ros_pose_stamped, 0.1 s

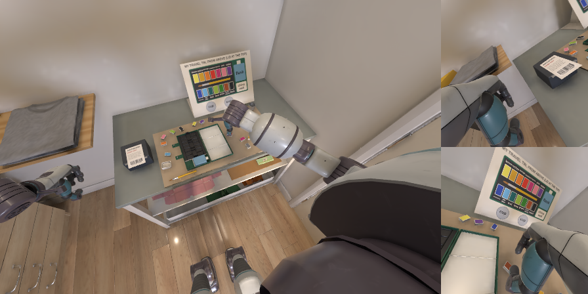R 618 -236 72, 0 -1 -100, 93 -36 0, 17, tips 24 32 134, 26 84 135, 9 54 93. L 483 440 112, -1 0 -100, -100 -8 1, 17, tips 24 -32 133, 26 -84 135, 8 -54 93. Camera 100 -22 733, 53 -17 -83, -31 -95 0
right_pose: {position: {x: 0.6183, y: -0.2363, z: 0.0724}, orientation: {x: 0.825, y: 0.565, z: -0.004, w: 0.002}}
right_gripper: {position: 0.0165}
right_thumb: {thumb_x: 0.0238, thumb_y: 0.0321, thumb_z: 0.1335}
right_index: {index_x: 0.0256, index_y: 0.0841, index_z: 0.1352}
right_middle: {middle_x: 0.0087, middle_y: 0.0539, middle_z: 0.0929}
left_pose: {position: {x: 0.4826, y: 0.4405, z: 0.1119}, orientation: {x: 0.735, y: -0.679, z: -0.002, w: 0.003}}
left_gripper: {position: 0.0169}
left_thumb: {thumb_x: 0.0243, thumb_y: -0.0320, thumb_z: 0.1329}
left_index: {index_x: 0.0257, index_y: -0.0840, index_z: 0.1349}
left_middle: {middle_x: 0.0084, middle_y: -0.0544, middle_z: 0.0929}

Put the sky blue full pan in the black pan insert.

right_pose: {position: {x: 0.6152, y: -0.1774, z: 0.0664}, orientation: {x: 0.744, y: 0.668, z: 0.000, w: 0.000}}
right_gripper: {position: 0.0164}
right_thumb: {thumb_x: 0.0239, thumb_y: 0.0319, thumb_z: 0.1335}
right_index: {index_x: 0.0257, index_y: 0.0842, index_z: 0.1352}
right_middle: {middle_x: 0.0087, middle_y: 0.0540, middle_z: 0.0931}
left_pose: {position: {x: 0.4826, y: 0.4407, z: 0.1118}, orientation: {x: 0.734, y: -0.679, z: -0.002, w: 0.003}}
left_gripper: {position: 0.0172}
left_thumb: {thumb_x: 0.0242, thumb_y: -0.0317, thumb_z: 0.1330}
left_index: {index_x: 0.0257, index_y: -0.0842, index_z: 0.1349}
left_middle: {middle_x: 0.0084, middle_y: -0.0544, middle_z: 0.0928}
